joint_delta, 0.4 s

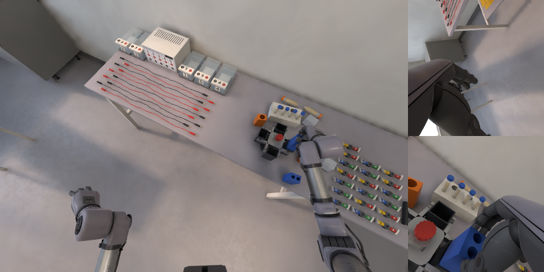R joints -3 30 102 9 -67 37, 463 -475 192, -1 0 -100, 88 -48 -1, 46, tips 15 15 125, 23 76 125, 5 76 125, -12 42 56, -28 40 51. L joints -40 15 137 -35 -85 0, 189 449 262, -34 69 -63, -94 -21 27, 96, tips 15 12 123, 26 -105 124, 5 -106 125, -16 -106 122, -40 -102 103. Torso joints 649. Base. Camera 216 -2 917, 36 -1 -93, -3 -100 0

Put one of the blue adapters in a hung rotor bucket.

R503455417462577486485t501519497i499491499m500491497r500499501l500500500 B500500500
